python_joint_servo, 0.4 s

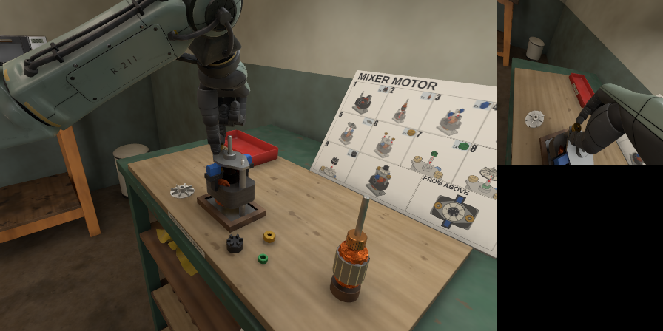R joints -4 22 96 32 -97 -50, 621 157 157, -1 0 -100, 43 90 0, 9, tips 21 36 149, 21 75 150, 8 54 76, -14 50 68. Torso joints 726. Camera 524 -346 350, 27 86 -43, 96 -29 2
arm.servo_j([-0.074, 0.390, 1.675, 0.556, -1.693, -0.874])
arm.gripper.move(0.009)
arm.move_thumb(0.021, 0.036, 0.149)
arm.move_index(0.021, 0.075, 0.150)
arm.move_middle(0.008, 0.054, 0.076)
arm.move_ring(-0.014, 0.050, 0.068)
torso.move(0.726)

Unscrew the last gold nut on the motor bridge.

arm.servo_j([-0.182, 0.258, 1.880, 0.186, -1.518, -0.259])
arm.gripper.move(0.015)
arm.move_thumb(0.020, 0.033, 0.149)
arm.move_index(0.020, 0.080, 0.150)
arm.move_middle(0.008, 0.053, 0.085)
arm.move_ring(-0.014, 0.049, 0.075)
